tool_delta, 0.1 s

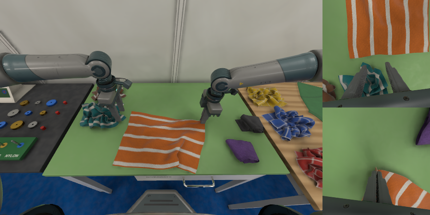R 223 523 372, 0 100 0, 1 0 -100, 3. L -203 459 368, 0 100 0, -5 0 -100, 51. Base. Head 0 48. Camera 1367, 0 75 67, 100 0 0

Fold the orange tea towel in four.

R522501502500500500499 L541493509500500503500 B500500500
